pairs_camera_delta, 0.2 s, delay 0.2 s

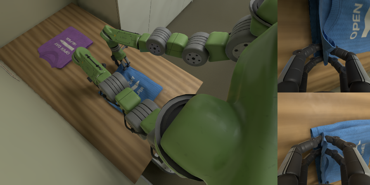R -97 -174 965, 27 59 76, 73 39 -56, 0, tips 19 -8 143, 18 8 144, -18 8 144, -18 -8 144. L -221 -32 899, 27 60 76, 73 38 -57, 0, tips 18 8 144, 18 -6 144, -18 -7 144, -18 9 145. Base. Camera 1576, 1 -41 -91

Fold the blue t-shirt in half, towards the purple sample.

R: position x=-4 y=-2 z=+2 rotation rx=-0.7 ry=+0.2 rz=-0.1 thumb thumb_x=+0 thumb_y=+23 thumb_z=-14 index index_x=+0 index_y=-34 index_z=-23 middle middle_x=+0 middle_y=-34 middle_z=-24 ring ring_x=+0 ring_y=+35 ring_z=-24 | L: position x=-3 y=-2 z=+3 rotation rx=-0.3 ry=+0.4 rz=-0.3 thumb thumb_x=+0 thumb_y=-24 thumb_z=-15 index index_x=+0 index_y=+34 index_z=-24 middle middle_x=+0 middle_y=+35 middle_z=-25 ring ring_x=+0 ring_y=-38 ring_z=-27
